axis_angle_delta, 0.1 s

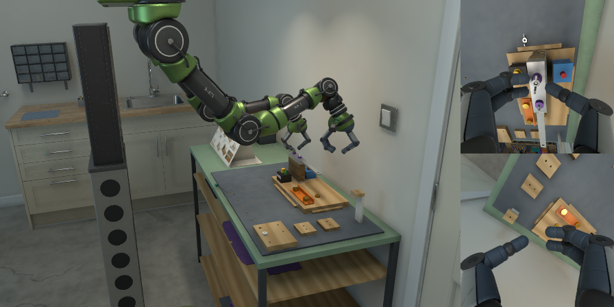R 693 -154 277, -3 4 -100, -70 71 5, 24, tips 0 -21 129, 12 20 130, -12 20 131. L 696 228 164, -7 1 -100, 98 -18 -8, 22, tips 0 20 130, 12 -19 130, -12 -19 131. Base. Camera -39 -1376 778, 24 91 -34, 96 -27 -3

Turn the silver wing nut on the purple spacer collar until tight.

right position: 0.0 0.0 0.0; rotation: 0.99 0.14 -0.01 0.1; gripper: 2.4; thumb: 0.0 0.0 0.0; index: 0.0 0.0 0.0; middle: 0.0 0.1 0.0
left position: -0.1 0.0 -1.2; rotation: -0.30 -0.62 0.73 0.7; gripper: 1.3; thumb: 0.0 -0.5 0.0; index: 0.0 0.5 0.0; middle: 0.0 0.5 0.0
base: 0.0 0.0 0.0
